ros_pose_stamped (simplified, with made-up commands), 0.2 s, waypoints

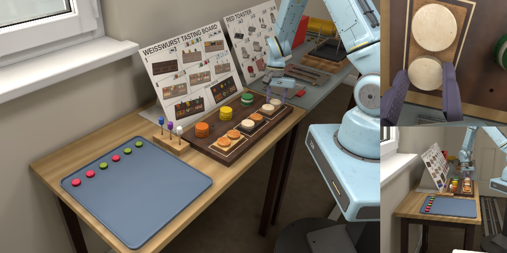R 254 -314 52, 8 26 -96, 95 -32 0, 42. Camera 586 703 647, -3 -82 -57, -100 3 0
pose: {position: {x: 0.2540, y: -0.3139, z: 0.0520}, orientation: {x: -0.804, y: -0.578, z: -0.111, w: 0.082}}
gripper: {position: 0.0425}

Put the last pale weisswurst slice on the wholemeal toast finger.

pose: {position: {x: 0.2542, y: -0.3135, z: 0.0513}, orientation: {x: -0.804, y: -0.578, z: -0.111, w: 0.082}}
gripper: {position: 0.0423}
